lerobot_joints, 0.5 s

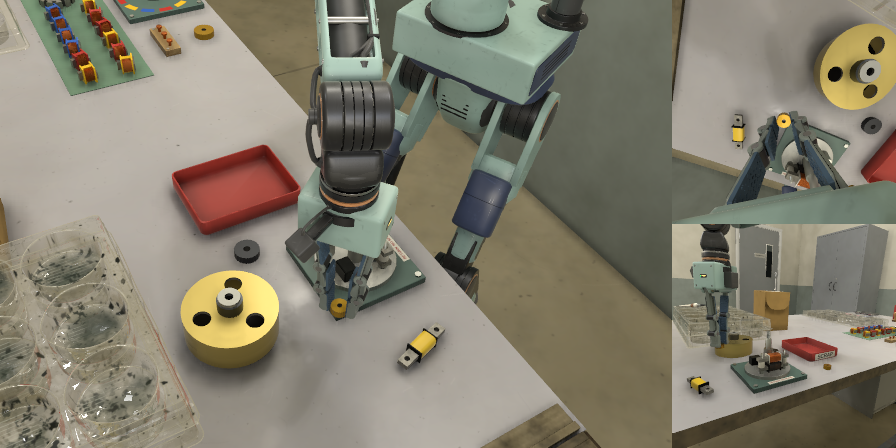R joints 12 64 56 67 -51 73 -154, 629 166 87, -2 0 -100, 27 -96 0, 22. Torso joints 319. Base. Camera 1084 451 755, -59 -39 -71, -59 80 5
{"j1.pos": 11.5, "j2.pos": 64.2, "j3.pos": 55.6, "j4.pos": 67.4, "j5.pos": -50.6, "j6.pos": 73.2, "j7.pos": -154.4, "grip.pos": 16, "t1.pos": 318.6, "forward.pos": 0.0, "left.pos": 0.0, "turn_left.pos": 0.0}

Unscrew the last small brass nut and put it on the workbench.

{"j1.pos": 8.3, "j2.pos": 71.2, "j3.pos": 52.8, "j4.pos": 61.3, "j5.pos": -53.7, "j6.pos": 69.8, "j7.pos": -147.8, "grip.pos": 9, "t1.pos": 319.1, "forward.pos": 0.0, "left.pos": -0.1, "turn_left.pos": 0.0}
